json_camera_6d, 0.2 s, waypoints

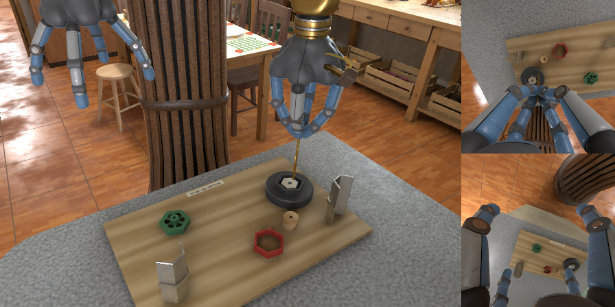R -277 -159 713, 0 81 58, 99 -7 9, 195, tips 0 -110 179, 109 0 179, 0 109 179, -109 0 179. L 135 -50 682, 1 82 57, -39 53 -75, 0, tips 0 9 179, 10 0 179, 0 -10 179, -9 0 179. Camera 1522, 0 -82 -58
{"right": {"position": [-0.277, -0.159, 0.713], "rotation": [-0.114, -0.577, 0.809, 0.993, -0.067, 0.093], "gripper": 0.195, "thumb": [0.000, -0.110, 0.179], "index": [0.109, 0.000, 0.179], "middle": [0.000, 0.109, 0.179], "ring": [-0.109, 0.000, 0.179]}, "left": {"position": [0.135, -0.050, 0.682], "rotation": [0.919, 0.215, -0.331, -0.395, 0.525, -0.754], "gripper": 0.000, "thumb": [0.000, 0.009, 0.179], "index": [0.010, 0.000, 0.179], "middle": [0.000, -0.010, 0.179], "ring": [-0.009, 0.000, 0.179]}}

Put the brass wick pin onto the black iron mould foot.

{"right": {"position": [-0.277, -0.160, 0.713], "rotation": [-0.114, -0.575, 0.810, 0.993, -0.066, 0.093], "gripper": 0.195, "thumb": [0.000, -0.110, 0.179], "index": [0.109, 0.000, 0.179], "middle": [0.000, 0.109, 0.179], "ring": [-0.109, 0.000, 0.179]}, "left": {"position": [0.140, -0.067, 0.723], "rotation": [0.919, 0.219, -0.328, -0.395, 0.526, -0.754], "gripper": 0.000, "thumb": [0.000, -0.003, 0.172], "index": [-0.007, 0.000, 0.169], "middle": [0.000, 0.009, 0.167], "ring": [0.008, -0.001, 0.168]}}
